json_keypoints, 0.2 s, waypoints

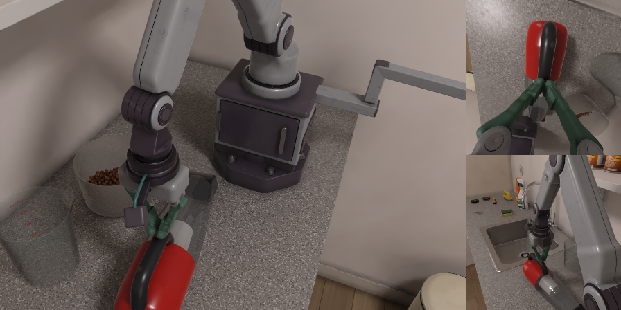R 407 -50 171, 0 0 -100, -1 -100 0, 0. Camera 755 172 665, -72 -23 -65, -36 93 6
{"arm": {"points": [407.4, -50.7, 290.6, 407.2, -40.2, 170.6, 407.0, -60.2, 170.6]}}

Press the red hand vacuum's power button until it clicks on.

{"arm": {"points": [405.1, -50.3, 323.6, 405.2, -21.0, 203.8, 404.7, -78.6, 203.5]}}
